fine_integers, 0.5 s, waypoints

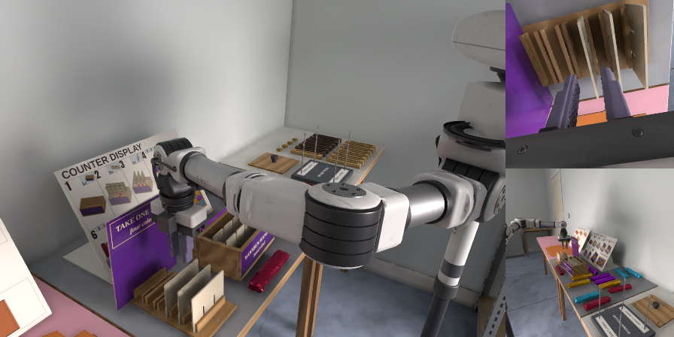R 783 -43 146, -1 0 -100, -86 51 1, 25. Base. Camera 641 597 633, -1 -91 -40, -100 -1 3
78277,-4327,14566,15580,-27219,-68,2493,0,0,0

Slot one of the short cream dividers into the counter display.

78251,-4385,9226,15580,-27220,-81,2493,-3,-7,-3
